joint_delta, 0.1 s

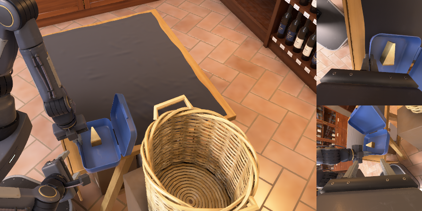R joints -2 46 16 92 31 56 -47, 446 60 195, -26 79 -56, 55 -36 -75, 66. L joints -15 32 -18 132 -56 19 4, 348 221 50, 10 9 -99, 75 64 13, 3. Torso joints 512. Camera 883 -333 1067, -24 62 -75, 93 37 0

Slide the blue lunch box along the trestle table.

R555594533458507526389500 L462543462501460452558497
